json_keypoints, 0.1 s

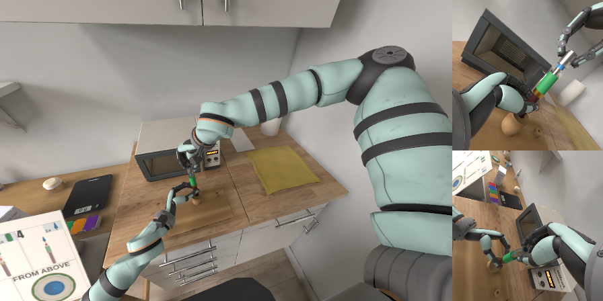R 441 -24 330, -6 0 -100, 77 64 -5, 11, tips 12 27 105, 19 53 104, 4 50 101. L 439 -24 225, 26 -96 -7, -97 -26 0, 10, tips 13 -27 106, 19 -50 103, 3 -49 102. Base. Camera 114 -26 674, 71 -24 -66, -30 -95 2
{"right": {"points": [449.1, -24.8, 450.2, 429.4, -34.5, 331.2, 453.4, -14.4, 329.7], "thumb": [11.5, 27.5, 105.0], "index": [19.0, 53.0, 104.3], "middle": [3.6, 49.8, 100.9]}, "left": {"points": [407.7, 91.7, 234.2, 424.4, -27.7, 225.4, 452.9, -20.1, 225.3], "thumb": [13.3, -27.4, 105.8], "index": [18.6, -49.8, 103.3], "middle": [3.3, -49.3, 101.7]}, "base": [0.0, 0.0, 0.000]}

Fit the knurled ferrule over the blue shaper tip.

{"right": {"points": [448.9, -25.3, 448.4, 433.5, -31.4, 329.1, 448.9, -18.6, 328.2], "thumb": [12.2, 37.2, 102.9], "index": [17.8, 48.6, 102.4], "middle": [3.3, 45.6, 98.4]}, "left": {"points": [407.7, 91.7, 234.1, 428.9, -26.5, 225.2, 448.3, -21.4, 225.2], "thumb": [14.2, -47.6, 99.0], "index": [17.7, -41.9, 100.6], "middle": [3.7, -40.9, 97.5]}}
